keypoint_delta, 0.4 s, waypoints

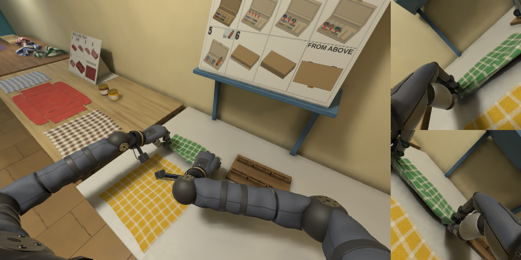R 43 534 381, 25 90 35, 29 -42 86, 0, tips 16 35 125, 20 49 125, 4 51 125, -13 47 122, -28 49 109. L -121 534 508, 28 90 34, -65 44 -62, 0, tips 14 -37 124, 22 -50 126, 1 -50 126, -13 -47 122, -27 -49 109. Base. Head 18 42. Camera 567, 0 67 74, 100 0 0

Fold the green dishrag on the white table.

R497506496501498502499502494t502530487i499483493m500493497l500501500 L496506496498500499498501499t504471486i497518492m503510495r500500500l500500500 B500500500
